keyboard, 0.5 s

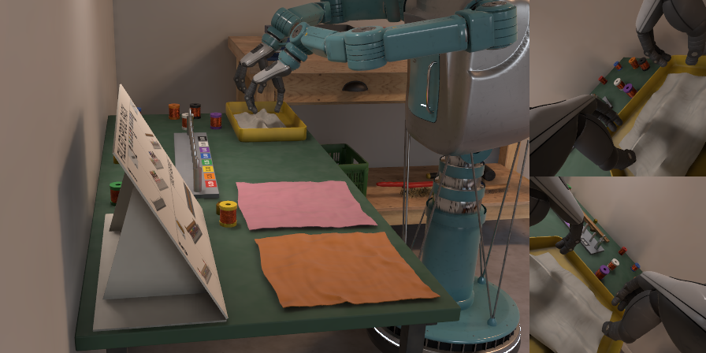R -25 440 1993, 1 100 0, -95 1 -31, 31, tips 15 24 124, 21 69 125, 4 70 125. L 15 455 1827, 1 100 0, 100 -1 5, 47, tips 15 -16 124, 21 -78 126, 4 -78 126. Base. Camera 535, 1 34 94, 100 -3 0

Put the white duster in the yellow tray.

L> f39 s5 q1
